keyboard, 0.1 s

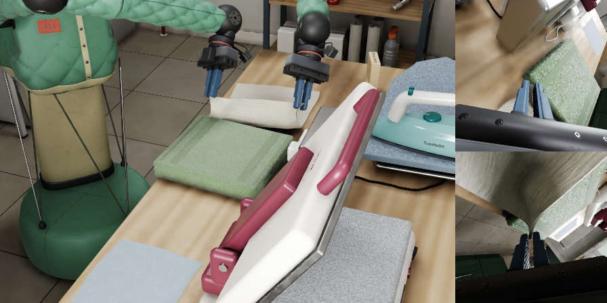R -64 847 1549, -21 69 -69, 69 -39 -61, 9. L 169 848 1477, -20 72 -66, -91 -40 -15, 9. Camera 957, -1 56 83, 100 2 0

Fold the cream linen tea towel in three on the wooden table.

R> a1 f7 s1 q1 L> a1 f9 x1
